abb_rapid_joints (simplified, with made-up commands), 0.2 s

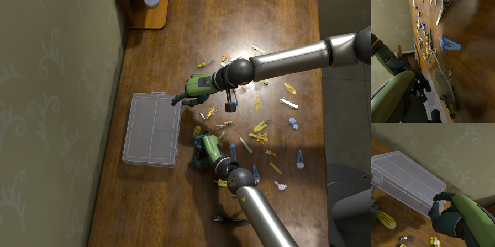R joints 56 -2 -58 34 33 -31 21, 747 27 801, 15 12 -98, 93 31 18, 0, tips 33 78 94, 29 113 119, 6 40 64, -10 38 59, -22 37 55. L joints 45 35 -74 74 6 -14 -8, 683 167 785, 77 22 -59, -28 96 -1, 23, tips 16 -20 106, 17 -73 107, 6 -44 75, -10 -40 66, -22 -39 60. Camera 515 411 1777, 22 -29 -93, -90 -43 -7
T_ROB_R: MoveAbsJ [55.8,-1.9,-57.8,34.3,33.1,-31.3,21.0], v10, fine, tool0;
T_ROB_R: g_MoveTo 0.0;
T_ROB_R: Set_thumb [32.6,77.9,94.1];
T_ROB_R: Set_index [29.3,113.1,119.4];
T_ROB_R: Set_middle [5.7,40.0,64.2];
T_ROB_R: Set_ring [-9.5,37.8,59.1];
T_ROB_R: Set_little [-21.6,37.4,54.9];
T_ROB_L: MoveAbsJ [45.5,34.9,-74.2,73.8,5.8,-13.9,-8.5], v10, fine, tool0;
T_ROB_L: g_MoveTo 23.4;
T_ROB_L: Set_thumb [16.3,-20.1,106.1];
T_ROB_L: Set_index [16.6,-73.5,107.2];
T_ROB_L: Set_middle [6.1,-43.6,74.8];
T_ROB_L: Set_ring [-9.9,-40.0,65.9];
T_ROB_L: Set_little [-21.6,-39.2,60.1];

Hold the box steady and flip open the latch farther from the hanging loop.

T_ROB_R: MoveAbsJ [56.5,-3.6,-59.0,29.7,35.8,-30.1,18.9], v100, fine, tool0;
T_ROB_R: Set_thumb [33.3,78.1,94.9];
T_ROB_R: Set_index [28.7,109.7,121.0];
T_ROB_R: Set_middle [5.7,40.0,64.1];
T_ROB_R: Set_ring [-9.6,37.8,59.1];
T_ROB_R: Set_little [-21.4,37.5,54.8];
T_ROB_L: MoveAbsJ [45.6,34.8,-74.3,73.5,6.0,-13.6,-8.5], v10, fine, tool0;
T_ROB_L: g_MoveTo 23.6;
T_ROB_L: Set_thumb [16.2,-20.0,106.0];
T_ROB_L: Set_index [16.6,-73.6,107.2];
T_ROB_L: Set_middle [6.2,-43.6,74.9];
T_ROB_L: Set_ring [-9.9,-40.0,65.7];
T_ROB_L: Set_little [-21.4,-39.2,60.2];
